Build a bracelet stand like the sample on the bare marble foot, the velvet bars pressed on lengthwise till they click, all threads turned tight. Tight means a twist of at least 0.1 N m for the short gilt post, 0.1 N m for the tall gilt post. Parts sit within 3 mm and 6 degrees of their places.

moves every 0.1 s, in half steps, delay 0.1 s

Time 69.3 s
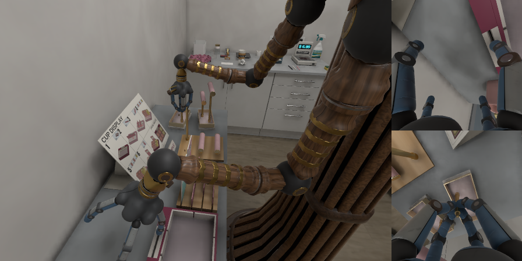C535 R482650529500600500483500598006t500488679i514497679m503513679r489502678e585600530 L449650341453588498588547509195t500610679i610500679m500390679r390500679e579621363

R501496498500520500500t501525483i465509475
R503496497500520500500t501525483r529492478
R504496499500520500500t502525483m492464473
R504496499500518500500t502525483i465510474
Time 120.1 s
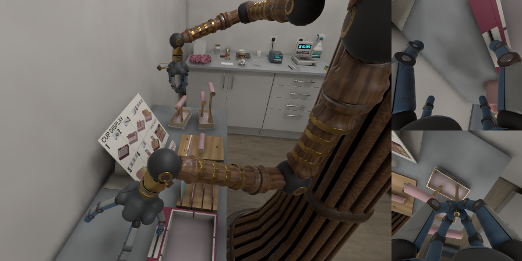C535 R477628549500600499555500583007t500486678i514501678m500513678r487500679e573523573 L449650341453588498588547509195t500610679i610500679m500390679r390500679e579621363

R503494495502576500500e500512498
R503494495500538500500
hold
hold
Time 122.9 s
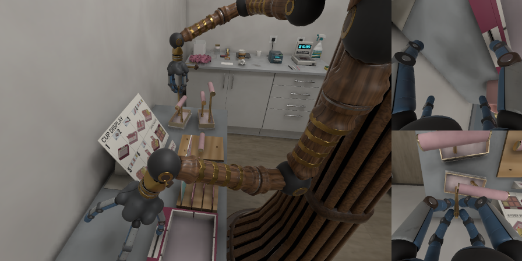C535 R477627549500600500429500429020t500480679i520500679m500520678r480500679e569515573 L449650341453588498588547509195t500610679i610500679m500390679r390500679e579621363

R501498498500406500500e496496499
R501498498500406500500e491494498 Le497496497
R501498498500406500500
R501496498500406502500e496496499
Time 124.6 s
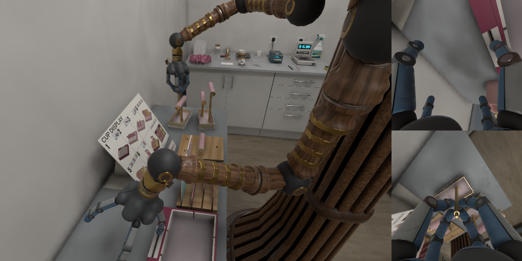C535 R477627549501600500600499492020t500480679i520500679m500520678r480500679e567511573 L449650341453588498588547509195t500610679i610500679m500390679r390500679e579621363

Rt500506500i495500500m500495500r505500500
R501498498500504500500i494500500m500494500r505500500
R501498498500506500500t500500499i499500499m500494499r505500500
R503498497500506500500i500500499m500496500r503500500
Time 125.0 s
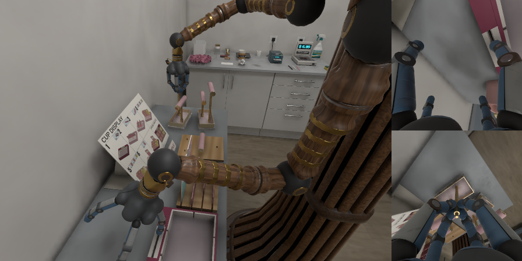C535 R476627549500600500599500489010t500485680i515500680m500515680r486500679e568511573 L449650341453588498588547509195t500610679i610500679m500390679r390500679e579621363

R503500497500512500500t500508496i490500495m500492495r508500495
R501498498500524500500t500514494i483501491m499486491r514500491
R501498498500548500500t500514493i482501490m499485490r515500490e496502499
R501498498500572500500t500513493i482500490m499484490r516499490 Le497500495
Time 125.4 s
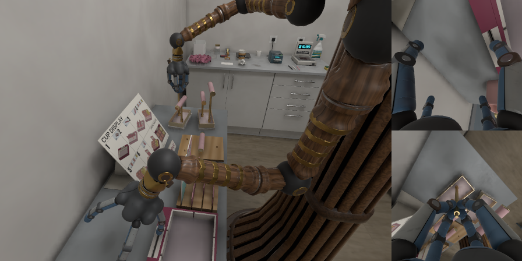C535 R477627549500600500597500474007t500486679i514500679m500513679r487501679e568511573 L449650341453588498588547509195t500610679i610500679m500390679r390500679e579621363

R503498497500586500500t500514492i480499488m500481488r518499488
R503498497500590500500t500516491i477499486m500478486r521499486
R503496497500592498500e496506499
R503496497500594498500 Le496500493
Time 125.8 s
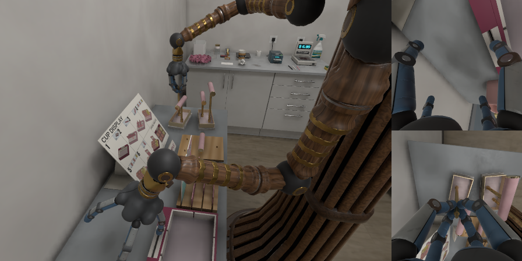C535 R477628549500600499561500420007t500486679i514500679m500513679r487501678e569512573 L449650341453588498588547509195t500610679i610500679m500390679r390500679e579621363

R501498498502594500500r521498486
R503498497502594500500
R503496497500594500500e500512500
R503496497500594500500
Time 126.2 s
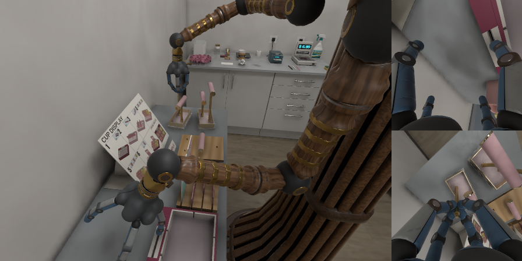C535 R477628549500600500492500400007t500486679i514500679m500513679r487501678e568513573 L449650341453588498588547509195t500610679i610500679m500390679r390500679e579621363

R503496497500594500500e498510499
R503498497500594500500 Le497496495
R501498498500594500500e496508499
R503496497500594500500
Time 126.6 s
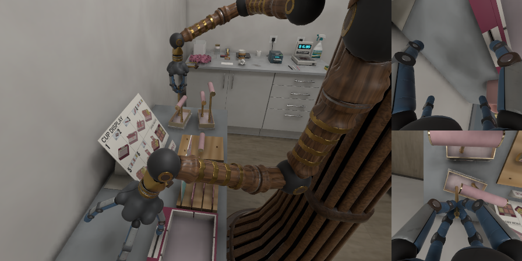C535 R476628549500600500428500431007t500487679i514501679m500513679r487501678e569514573 L449650341453588498588547509195t500610679i610500679m500390679r390500679e580620363

R503496495500594500500e498510499
R503496495500594500500i478498486
R503498497500594500500e498510499
R503496495500594500500
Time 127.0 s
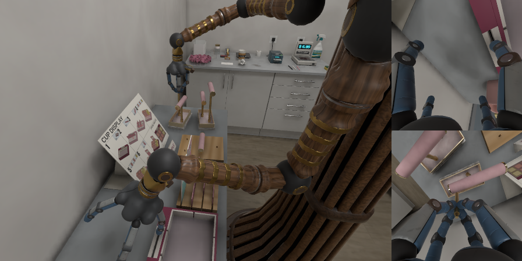C535 R477628549500600500400500496007t500487679i514501679m500513679r487501678e570516573 L449650341453588498588547509195t500610679i610500679m500390679r390500679e580620363

R503496495500594500500e496506499
R501496496500594500500
R503496495500594500500
R503496495500594500500e502510500
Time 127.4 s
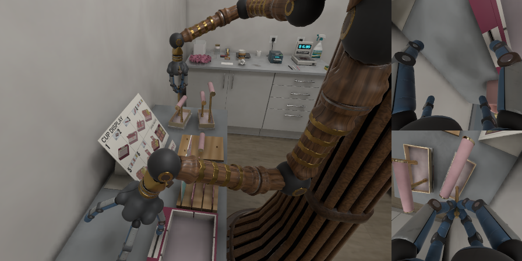C535 R477628549501600500423500564007t500487679i514500679m500513679r487501678e570518573 L449650341453588498588547509195t500610679i610500679m500390679r390500679e579621363

R503496495500594500500
R501496496500594500500e500514498
R503496495500594500500
R503496495500594500500e498510499
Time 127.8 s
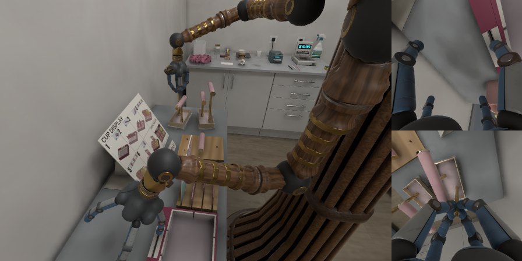C535 R477628549501600500485500599007t500487679i514500679m500513679r487501678e571520573 L449650341453588498588547509195t500610679i610500679m500390679r390500679e579621363

R503496495500594500500
R501496496502594500500i478497486m500478485r521497486
R503496495502594500500e500514498
R503496495500594500500
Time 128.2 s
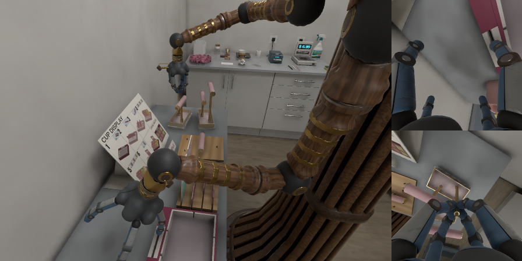C535 R477628549501600500555500584007t500486679i514500679m500513679r487501678e573523573 L449650341453588498588547509195t500610679i610500679m500390679r390500679e579621363

R501496496500576500500e500512498
R501496496500538500500
hold
hold
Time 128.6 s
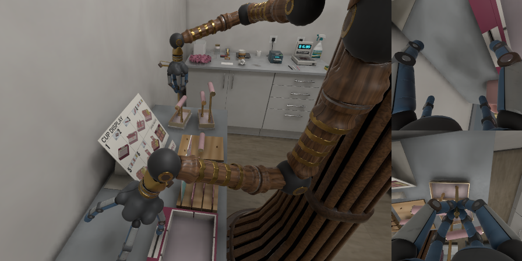C535 R477628549500600500586500552007t500486679i514500679m500513679r487501678e573525573 L450650341453588498588547509195t500610679i610500679m500390679r390500679e579621363

R503494497500496500500t500513493i482498490m500482489r517498490
R503494497500494500500t500505497i493499496m500493496r507499496
R501496498500488500500t500499500i501500500m500501500r499500500
R501496496500478500500t500499500m500501500
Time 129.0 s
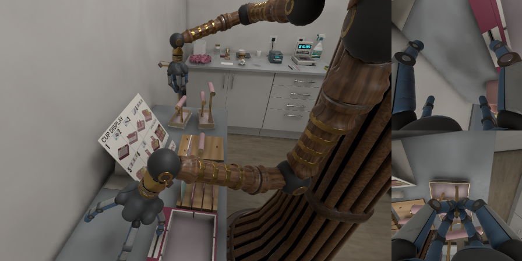C535 R477628549500600500584500555008t500486679i515500679m500514679r487500679e574525573 L449650341453588498588547509195t500610679i610500679m500390679r390500679e579621363

R503496495500454500500t500498500i501500500m500501500r499500500e489492498
R503496497500428500500t500498499i502499499m500501499r498500499
R501498498500414500500t500495499i504499499m500504499r495500499e487486499
R501498498500408500500i504499499m500505500r495500500
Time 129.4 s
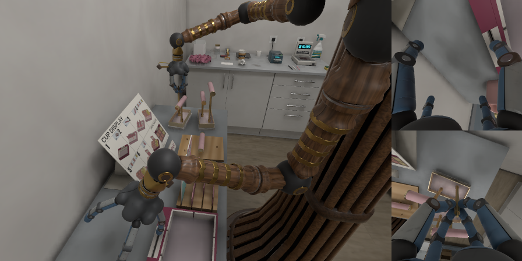C535 R477627549500600500554500584013t500483679i518501679m500516679r485500678e573523573 L449650341453588498588547509195t500610679i610500679m500390679r390500679e579620363

R500496498500406502500e489492498
R501496498500406500500i501500500
R503498497500406500500e489488498
R501498498498406500500
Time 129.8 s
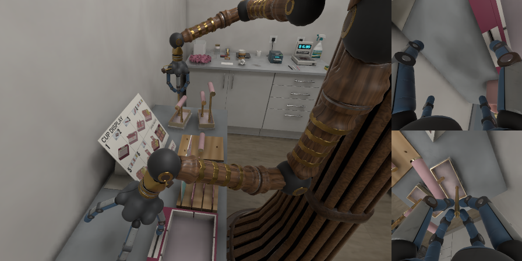C535 R477627549500600500484500599021t500479679i521500679m500520679r481500678e572521573 L449650341453588498588547509195t500610679i610500679m500390679r390500679e579621363

R501498498500406500500e491494498
R501498498500406500500
R501496498500404500500e489490499
R502498500500406500500
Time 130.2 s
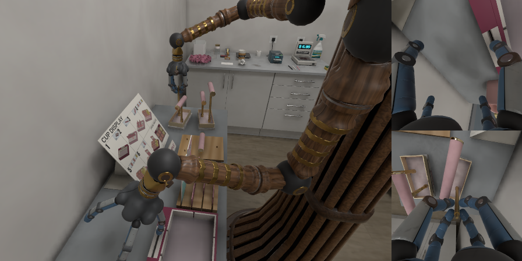C535 R477628549501600500422501563021t500479679i521500679m500520679r481500678e571519573 L449650341453588498588547509195t500610679i610500679m500390679r390500679e579620363

R501496498500406500500e491492498
R503496497500406500500
R503498497500406500500e491494498
R503500497498406500500
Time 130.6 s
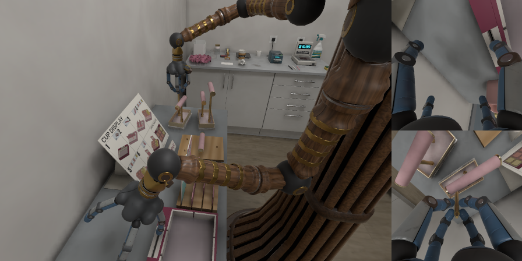C535 R477627549501600500400501495021t500479679i521500679m500520679r481500678e570516573 L449650341453588498588547509195t500610679i610500679m500390679r390500679e579620363

R500496498500406500500e491492498
R501496498500406502500
R501496498500404502500e491494498
R503498497500404500500
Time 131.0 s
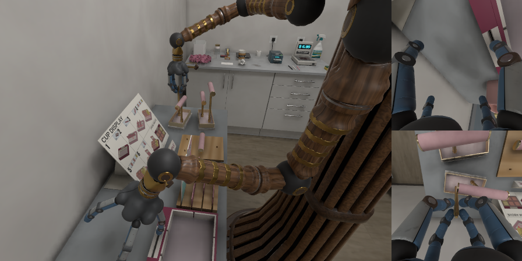C535 R477627549500600499429500430021t500479679i521500679m500520679r481500678e569515573 L449650341453588498588547509195t500610679i610500679m500390679r390500679e579621363

R501498498500406500500e491498498
R501498498500406500500
R501498498500406500500e491492498
R501496498500406500500 Le497494497
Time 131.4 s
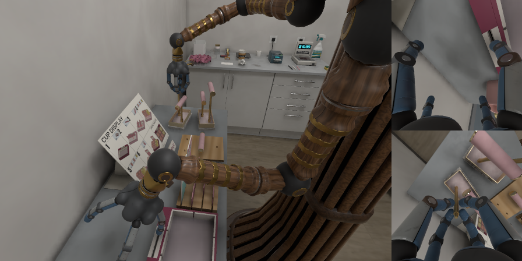C535 R477628549500600499495499400021t500479679i521500679m500520679r481500678e569514573 L449650341453588498588547509195t500610679i610500679m500390679r390500679e579622363

R501496498500406502500
R503498497500406502500
R503500497500406500500e496502499
R501496498500406500500 Le496502493
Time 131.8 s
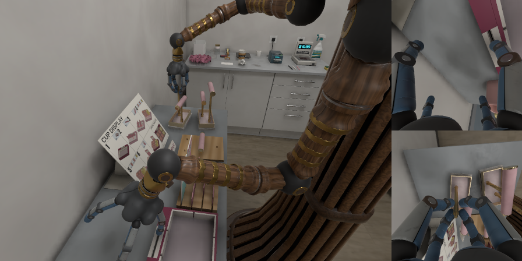C535 R477628549500600500563499422021t500479679i521500679m500520679r481500678e568512573 L450650341453588498588547509195t500610679i610500679m500390679r390500679e579621363

R501496498500406500500
R501498498500406500500
R503500497500424502500e496500499
R501498498500462502500
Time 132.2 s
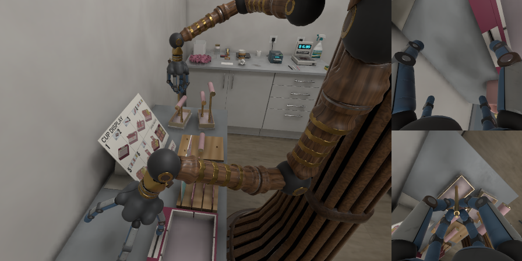C535 R477628549501600500598499482021t500479679i521500679m500520679r481500678e567511573 L449650341453588498588547509195t500610679i610500679m500390679r390500679e579621363

R501496498500490500500
R501496498
hold
Rt500505500i496500500m500495499r504500500
R501498498500502500500m500495499
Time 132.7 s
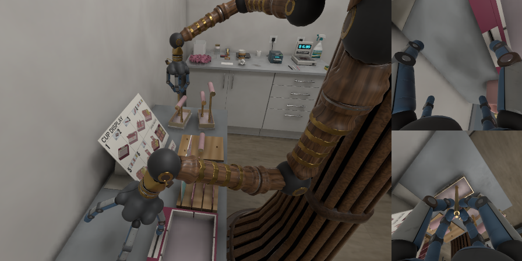C535 R477627549500600500600500492021t500479679i521500679m500520679r481500678e567510573 L449650341453588498588547509195t500610679i610500679m500390679r390500679e579621363

Rt500505500i495500500m500495500r504500500
R503496497500502500500t500505500i495500500m500496500r504500500
R503496497500504500500t500501500i495500500m500496500r504500500
R503498497500506500500t500499500i500500499m500495500r505500500
